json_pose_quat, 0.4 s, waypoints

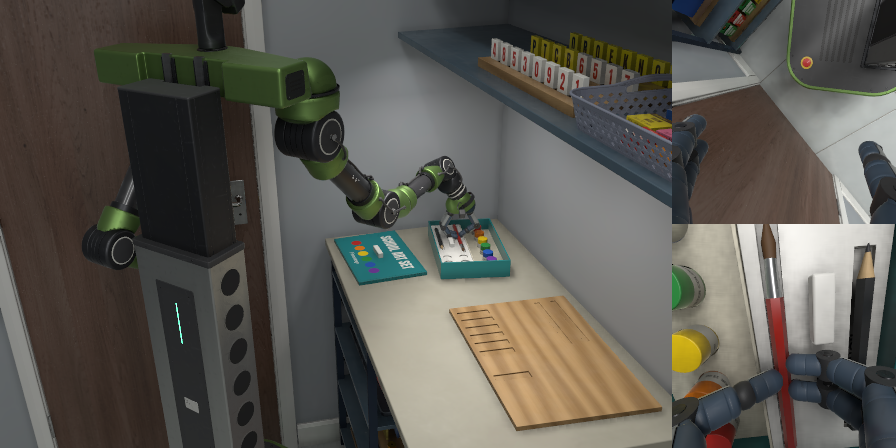R 724 -287 889, -1 4 -100, -57 82 4, 3, tips 0 -10 128, 12 10 131, -12 10 131. L 128 222 768, 21 0 -98, -98 0 -21, 126, tips 0 75 145, 12 -74 147, -12 -74 147. Base. Camera -1134 -1156 1857, 74 53 -41, 57 -82 -4
{"right": {"position": [0.724, -0.287, 0.889], "rotation": [0.002, -0.300, 0.954, 0.020], "gripper": 0.003, "thumb": [0.000, -0.010, 0.128], "index": [0.012, 0.010, 0.131], "middle": [-0.012, 0.010, 0.131]}, "left": {"position": [0.128, 0.222, 0.768], "rotation": [0.075, -0.703, 0.703, -0.075], "gripper": 0.126, "thumb": [0.000, 0.075, 0.145], "index": [0.012, -0.074, 0.147], "middle": [-0.012, -0.074, 0.147]}, "base": [0.000, 0.000, 0.000]}

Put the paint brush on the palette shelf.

{"right": {"gripper": 0.009, "thumb": [0.000, -0.014, 0.128], "index": [0.012, 0.014, 0.131], "middle": [-0.012, 0.014, 0.131]}}
